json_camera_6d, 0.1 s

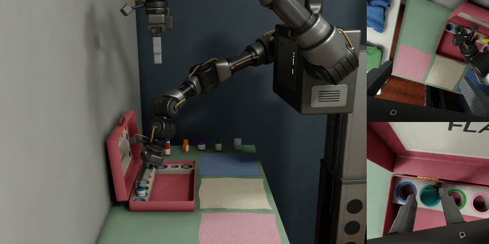R -153 214 1488, -38 91 15, -31 -27 91, 37. L -74 -191 1184, 2 95 30, -6 -29 95, 110. Camera 723, -2 -95 -30
{"right": {"position": [-0.153, 0.214, 1.488], "rotation": [-0.874, -0.298, -0.383, -0.307, -0.273, 0.912], "gripper": 0.037}, "left": {"position": [-0.074, -0.191, 1.184], "rotation": [-0.998, 0.040, -0.046, -0.056, -0.295, 0.954], "gripper": 0.110}}

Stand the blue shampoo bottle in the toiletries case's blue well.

{"right": {"position": [-0.142, 0.195, 1.485], "rotation": [-0.874, -0.299, -0.382, -0.306, -0.272, 0.912], "gripper": 0.037}, "left": {"position": [-0.074, -0.191, 1.184], "rotation": [-0.998, 0.039, -0.046, -0.056, -0.294, 0.954], "gripper": 0.110}}
